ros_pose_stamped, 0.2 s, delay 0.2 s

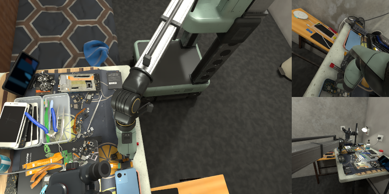R 476 698 -14, -1 -9 -100, 7 99 -9, 8, tips 18 30 106, 18 63 107, 6 43 75, -10 40 66. Camera 540 828 725, -20 -40 -90, -97 17 14
pose: {position: {x: 0.4756, y: 0.6977, z: -0.0145}, orientation: {x: -0.035, y: -0.998, z: 0.044, w: 0.003}}
gripper: {position: 0.0080}
thumb: {thumb_x: 0.0175, thumb_y: 0.0302, thumb_z: 0.1063}
index: {index_x: 0.0180, index_y: 0.0632, index_z: 0.1065}
middle: {middle_x: 0.0061, middle_y: 0.0431, middle_z: 0.0746}
ring: {ring_x: -0.0102, ring_y: 0.0401, ring_z: 0.0664}

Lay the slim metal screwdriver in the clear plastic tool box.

pose: {position: {x: 0.4753, y: 0.6972, z: -0.0170}, orientation: {x: -0.035, y: -0.998, z: 0.046, w: 0.003}}
gripper: {position: 0.0003}
thumb: {thumb_x: 0.0176, thumb_y: 0.0351, thumb_z: 0.1063}
index: {index_x: 0.0181, index_y: 0.0572, index_z: 0.1077}
middle: {middle_x: 0.0060, middle_y: 0.0431, middle_z: 0.0747}
ring: {ring_x: -0.0102, ring_y: 0.0401, ring_z: 0.0665}
